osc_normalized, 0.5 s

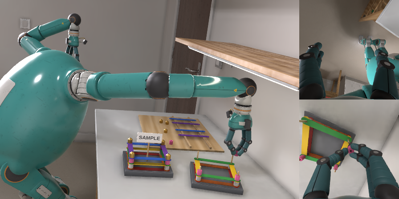R 466 -670 101, 5 0 -100, 97 -22 5, 2, tips 0 -10 145, 12 11 146, -12 8 145. L 264 390 236, 0 -1 -100, 0 -100 1, 126, tips 0 75 145, 12 -74 147, -12 -74 147. Base. Camera -450 -1351 537, 58 78 -25, 82 -57 11

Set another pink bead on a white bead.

[-0.004, 0.071, -0.069, 0.012, -0.007, 0.000, 1.00, 0.000, 0.000, 0.000, 0.000, 0.000, 0.000, 0.000, 0.000, 0.000, 0.000, 0.000, 0.000, 0.000, 0.000, 0.000, -1.00, 0.000, 0.000, 0.000, 0.000, 0.000, 0.000, 0.000, 0.000, 0.000, 0.000, 0.000, 0.000]
